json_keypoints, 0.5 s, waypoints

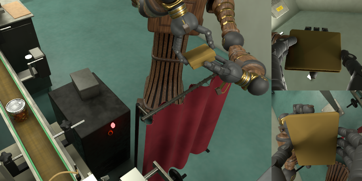R 743 53 648, 26 52 -81, 29 -84 -45, 86, tips 0 -57 145, 23 47 146, 0 47 147, -23 46 146. L 752 83 626, -4 -93 38, 92 12 38, 104, tips 0 58 146, 23 -48 147, 0 -64 146, -23 -87 141. Camera 1470 -81 1171, -70 -7 -71, -12 99 2
{"right": {"points": [711.7, -9.9, 745.2, 727.6, 97.3, 671.4, 758.8, 8.2, 624.1], "thumb": [0.0, -56.6, 144.8], "index": [23.0, 46.7, 146.4], "middle": [0.0, 46.7, 146.6], "ring": [-23.0, 46.5, 146.5]}, "left": {"points": [756.4, 194.4, 580.8, 808.8, 90.6, 649.6, 694.8, 76.1, 602.5], "thumb": [0.0, 58.0, 145.8], "index": [23.0, -47.8, 147.3], "middle": [0.0, -63.9, 146.0], "ring": [-23.0, -86.8, 141.5]}}

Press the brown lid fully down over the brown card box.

{"right": {"points": [711.8, -9.1, 744.2, 729.8, 91.8, 667.1, 756.6, 15.2, 626.5], "thumb": [0.0, -46.0, 145.4], "index": [23.0, 39.9, 146.4], "middle": [0.0, 40.0, 146.6], "ring": [-23.0, 39.7, 146.5]}, "left": {"points": [756.3, 194.9, 580.3, 801.8, 90.3, 646.5, 701.2, 77.6, 604.8], "thumb": [0.0, 43.5, 146.7], "index": [23.0, -47.4, 147.4], "middle": [0.0, -41.8, 148.0], "ring": [-23.0, -88.8, 140.0]}}
